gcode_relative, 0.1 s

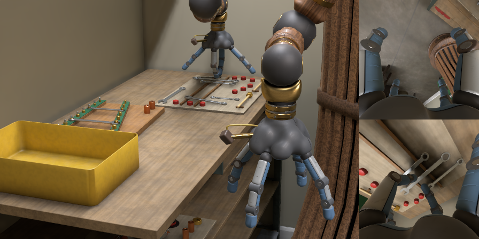R -72 -839 51, 0 0 -100, -73 -69 0, 21, tips 0 -21 178, 146 0 158, 0 20 179, -146 0 157. L 477 328 105, 0 0 -100, 44 -90 0, 195, tips 0 110 179, 110 0 179, 0 -110 179, -110 0 179. Base. Camera 1157 1236 653, -43 -85 -32, -89 46 -2

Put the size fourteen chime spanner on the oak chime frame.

T1 G91 G1 X0.2 Y-0.7 Z-5.2 A0.0 B0.0 C0.0 S15.5
T1 M100 (thumb) 0.0 -3.7 1.7
T1 M100 (index) 3.0 0.0 -3.0
T1 M100 (middle) 0.0 4.8 1.9
T1 M100 (ring) -3.0 0.0 -2.0
